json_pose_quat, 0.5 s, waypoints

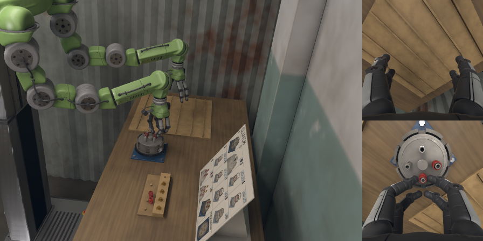R 555 14 87, 2 0 -100, -71 71 -1, 16, tips 18 -16 147, 18 17 147, -18 9 144, -18 -9 144. L 593 342 121, 0 0 -100, -71 71 0, 126, tips 18 76 146, 18 -76 146, -18 -71 147, -18 72 147. Base. Camera 716 -1354 975, -4 86 -51, 99 9 8
{"right": {"position": [0.555, 0.014, 0.087], "rotation": [0.007, -0.381, 0.924, -0.005], "gripper": 0.016, "thumb": [0.018, -0.016, 0.147], "index": [0.018, 0.017, 0.147], "middle": [-0.018, 0.009, 0.144], "ring": [-0.018, -0.009, 0.144]}, "left": {"position": [0.593, 0.342, 0.121], "rotation": [0.001, 0.384, -0.923, 0.001], "gripper": 0.126, "thumb": [0.018, 0.076, 0.146], "index": [0.018, -0.076, 0.146], "middle": [-0.018, -0.071, 0.147], "ring": [-0.018, 0.072, 0.147]}, "base": [0.000, 0.000, 0.000]}

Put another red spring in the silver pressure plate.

{"right": {"gripper": 0.025, "thumb": [0.019, -0.021, 0.147], "index": [0.018, 0.021, 0.147], "middle": [-0.018, 0.020, 0.147], "ring": [-0.018, -0.021, 0.147]}}
